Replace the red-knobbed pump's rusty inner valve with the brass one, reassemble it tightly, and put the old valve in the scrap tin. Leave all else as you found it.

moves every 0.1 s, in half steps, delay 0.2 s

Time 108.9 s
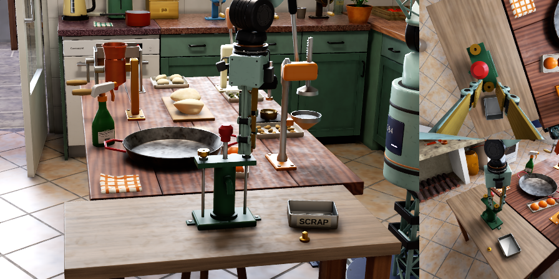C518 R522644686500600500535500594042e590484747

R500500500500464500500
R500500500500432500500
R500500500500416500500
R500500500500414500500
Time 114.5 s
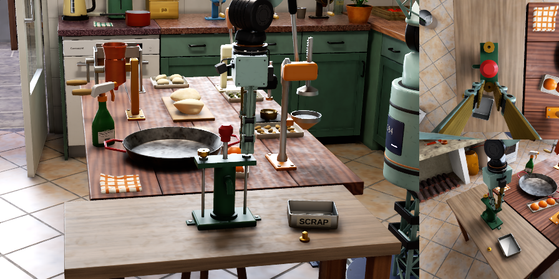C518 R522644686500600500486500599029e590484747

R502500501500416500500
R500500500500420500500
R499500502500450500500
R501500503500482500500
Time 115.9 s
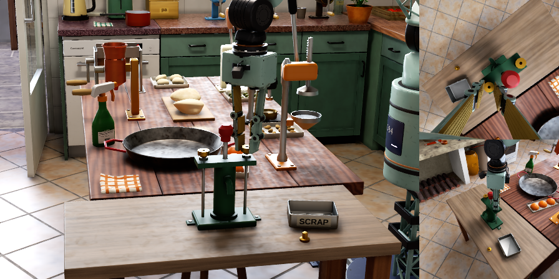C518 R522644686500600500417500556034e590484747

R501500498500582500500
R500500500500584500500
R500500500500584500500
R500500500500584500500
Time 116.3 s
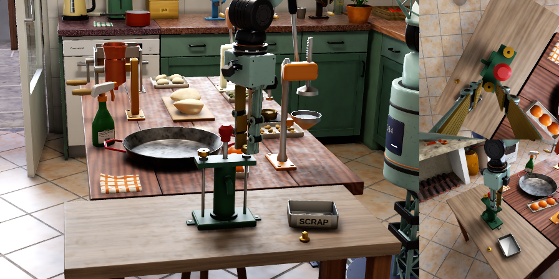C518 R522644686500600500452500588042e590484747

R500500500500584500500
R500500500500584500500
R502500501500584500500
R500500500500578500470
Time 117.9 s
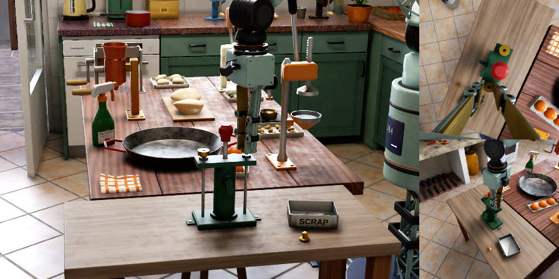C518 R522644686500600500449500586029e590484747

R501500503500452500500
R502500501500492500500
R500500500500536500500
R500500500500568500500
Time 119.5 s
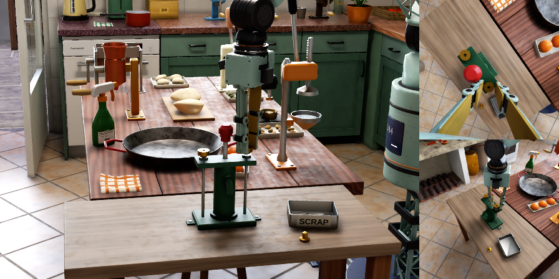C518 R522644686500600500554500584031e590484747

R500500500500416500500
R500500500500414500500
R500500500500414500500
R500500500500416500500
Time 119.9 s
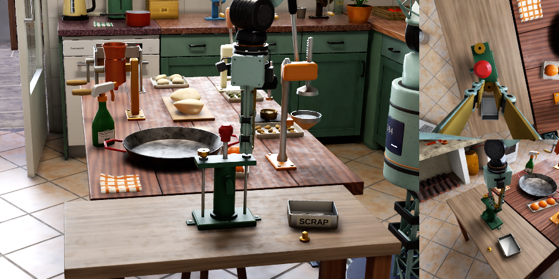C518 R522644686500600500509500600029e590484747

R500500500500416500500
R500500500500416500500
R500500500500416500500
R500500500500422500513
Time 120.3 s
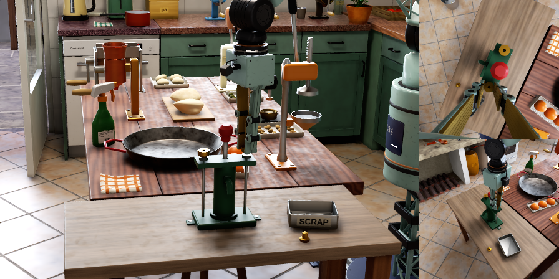C518 R522644686500600500449500586029e590484747

R500500500500452500500
R500500500500492500500
R500500500500536500500
R500500500500568500500
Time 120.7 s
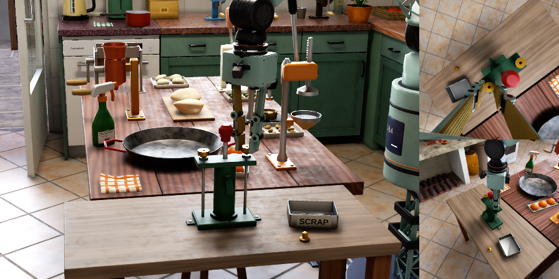C518 R522644686500600500417500556029e590484747

R500500500500582500500
R500500500500584500500
R500500500500584500500
R500500500500584500500
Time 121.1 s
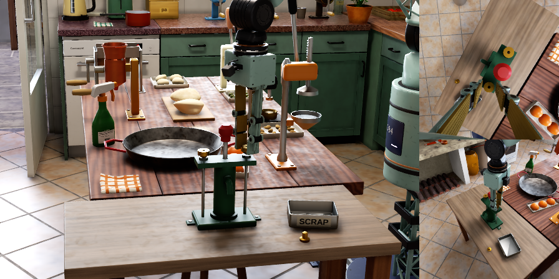C518 R522644686500600500452500588042e590484747

R500500500500586500500
R500500500500584500500
R500500500500584500500
R500500500500578500470
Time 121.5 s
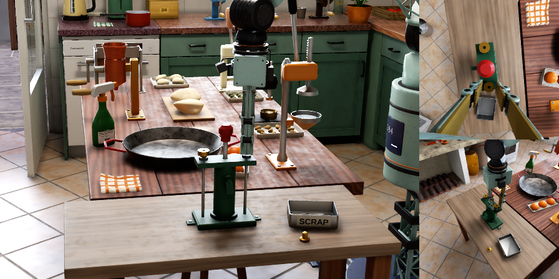C518 R522644686500600500513500599042e590484747

R500500500500548500500
R500500500500508500500
R500500500500464500500
R500500500500432500500
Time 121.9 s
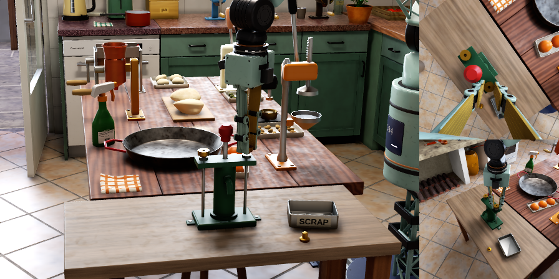C518 R522644686500600500554500584029e590484747

R500500500500418500500
R500500500500416500500
R500500500500416500500
R500500500500416500500
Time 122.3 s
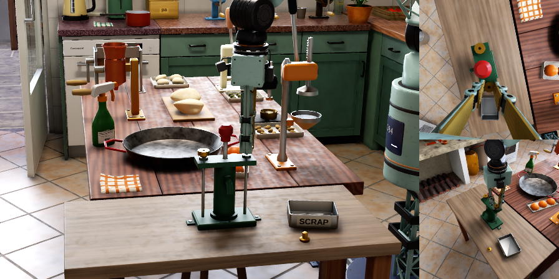C518 R522644686500600500517500599029e590484747

R500500500500416500500
R500500500500416500500
R500500500500416500500
R500500500500420500500
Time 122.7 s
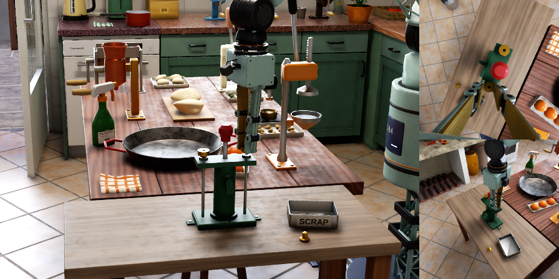C518 R522644686500600500449500586029e590484747

R500500500500450500500
R500500500500482500500
hold
hold
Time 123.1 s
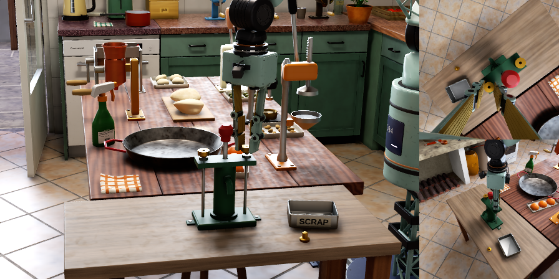C518 R522644686500600500417500555029e590484747

R499500502500502500513
R499500502500510500500
R500500500500538500500
R500500500500566500500
R500500500500582500500
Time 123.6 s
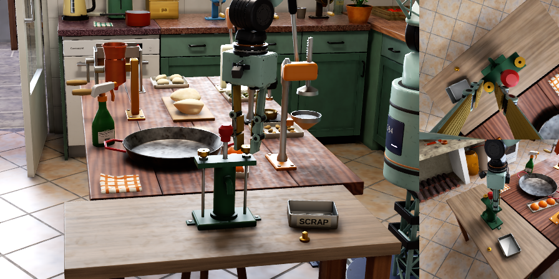C518 R522644686500600500420500560042e590484747

R500500500500586500500
R500500500501584498500
R500500500501584498500
R500500500500584500500
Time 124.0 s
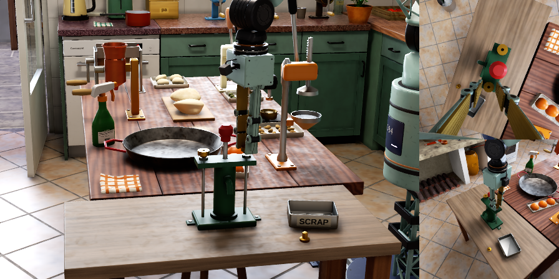C518 R522644686500600500467500594042e590484747

R503500499500584500500
R500500500500584500500
R500500500500578500470
R500500500500548500500
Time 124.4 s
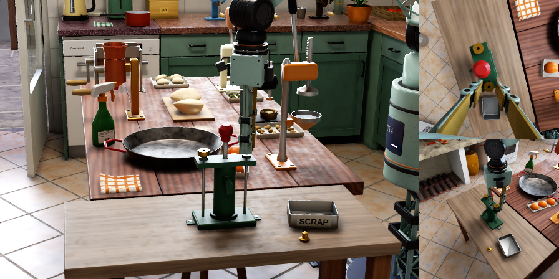C518 R522643686500600500528500596042e590484747

R500500500500508500500
R500500500500464500500
R500500500500432500500
R500500500500416500500
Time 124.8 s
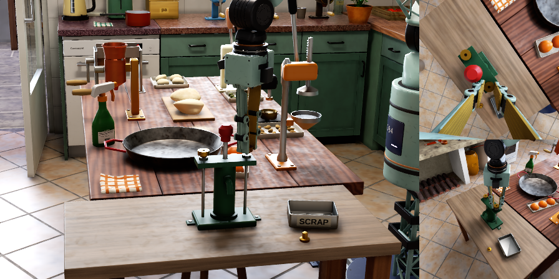C518 R522643686500600500550500586029e590484747

R500500500500414500500
R499500502500416500500
R500500500500416500500
R500500500500416500500
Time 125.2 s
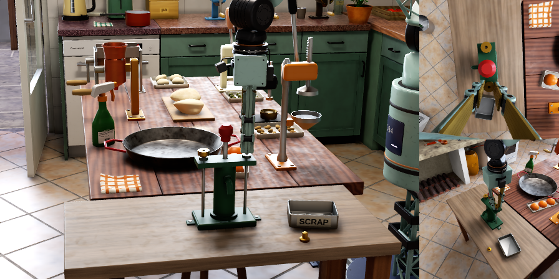C518 R522643686500600500493500600029e590484747

R500500500500416500500
R500500500500416500500
R500500500500422500513
R500500500500452500500
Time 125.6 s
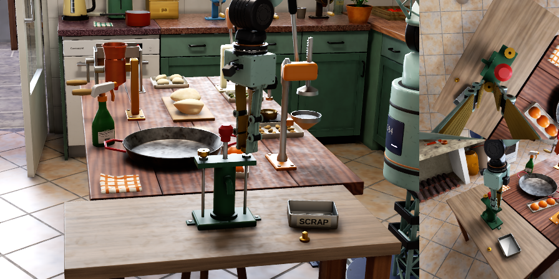C518 R522643686500600500437500577029e590484747

R500500500500490500500
R500500500500536500500
R500500500500568500500
R500500500500582500500
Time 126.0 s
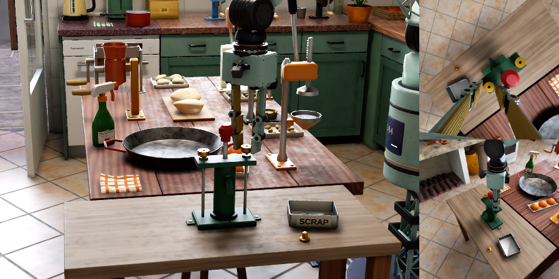C518 R522643686500600500418500557042e590484747

R500500500500586500500
R500500500500586500500
R500500500500584500500
R500500500500584500500
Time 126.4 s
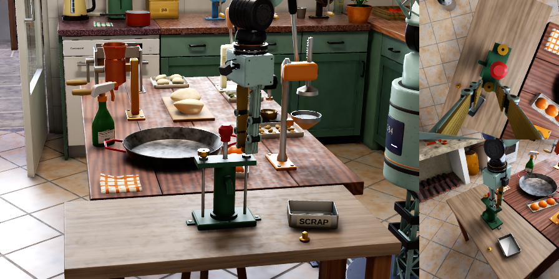C518 R522643686500600500467500594042e590484747

R500500500500584500500
R500500500500584500500
R500500500500578500470
R500500500500548500500
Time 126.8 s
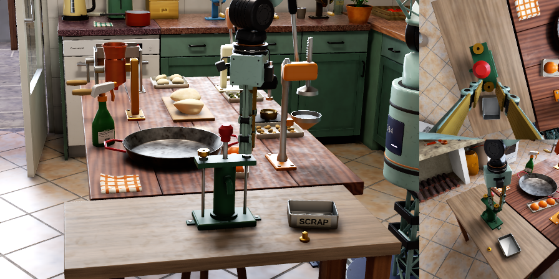C518 R522643686500600500528500596042e590484747

R500500500500508500500
R500500500500464500500
R500500500500434500500
R500500500500420500500
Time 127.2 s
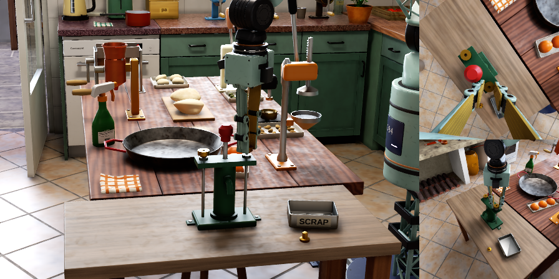C518 R522643686500600500550500586030e590484747

R500500500500416500500
R500500500500418500500
R500500500500418500500
R500500500500418500500
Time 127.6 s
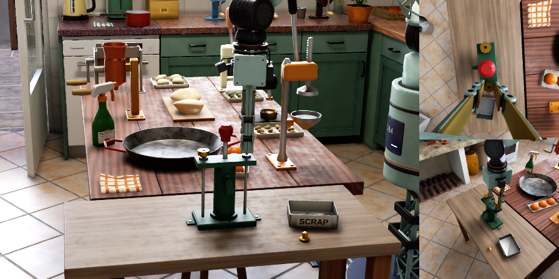C518 R522643686500600500494500600030e590484747

R500500500500418500500
R500500500500418500500
R500498500500424500500
R500496500500448500500
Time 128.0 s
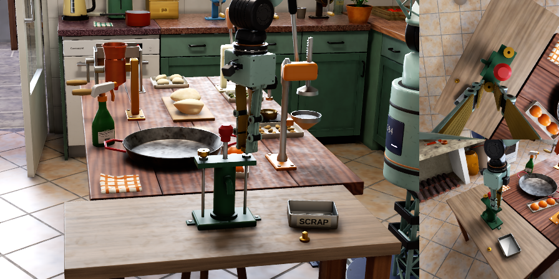C518 R522643686500600500439500579030e590484747

R500496500500474500500
R500496500
R500498500500498500500
hold
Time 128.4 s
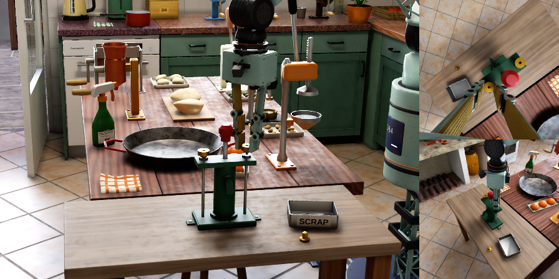C518 R522643686500600500417500555030e590484747

hold
R504486506500506500500
R512474513500512500500
R528484534500520500500
R539508551500526500500
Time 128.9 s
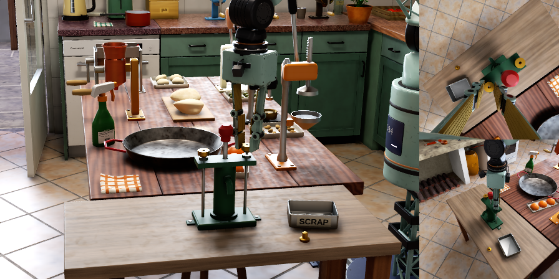C518 R522642686500600500417500555030e591483747

R541544562501530498500
R533566561501532498500
R515592552503534499500
R501604545503536499500
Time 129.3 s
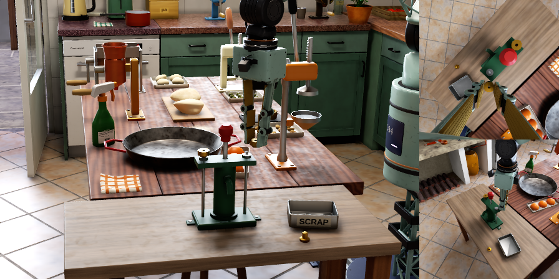C518 R529643696499600499429500570029e594477752

R492610540501538498500
R491610537500538500500
R491606535499536502500
R491604531501534503500
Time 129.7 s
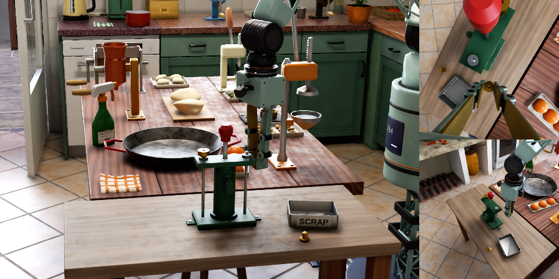C518 R531665706501600500449500586029e585486750

R494586521501528503500
R498564510499522502500
R501538503499514502500
R500526500500508500500
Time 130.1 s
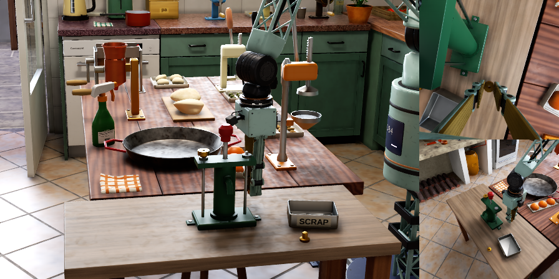C518 R529686712501600500472500596029e575499747

R500510500500504500500
hold
R500502500
hold
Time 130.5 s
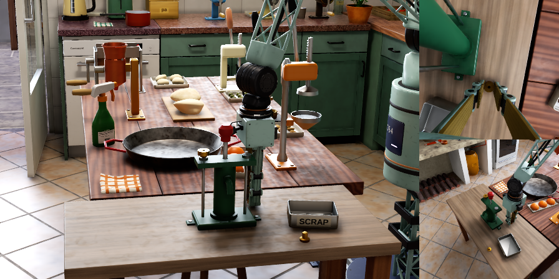C518 R529692712500600500480500598029e573503745

R500500500
hold
hold
hold
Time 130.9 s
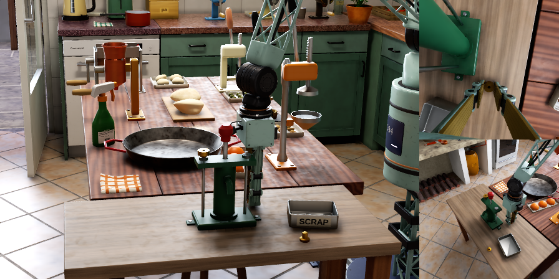C518 R529692712500600500480500598029e572503745

R500500500500500500515
hold
hold
hold
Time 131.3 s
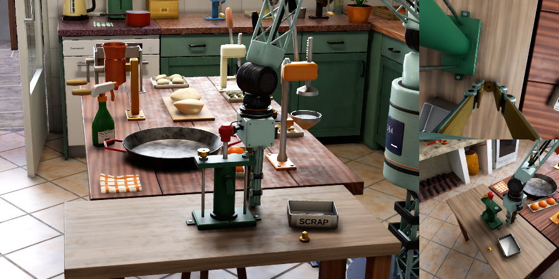C518 R529692712500600500480500598030e573503746

hold
R500488500500504500500
R498470499500508500500
R488446498500514500500
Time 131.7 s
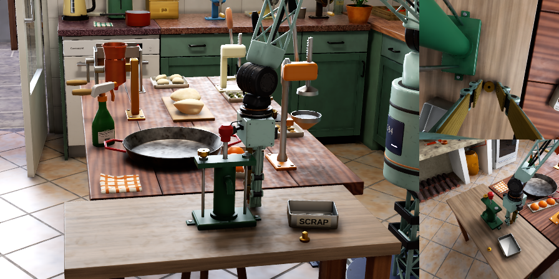C518 R529692712500600500480500598044e573503746

R475432497500518500500
R459424496501522498500
R445418493501524498500
R436416489501526498500
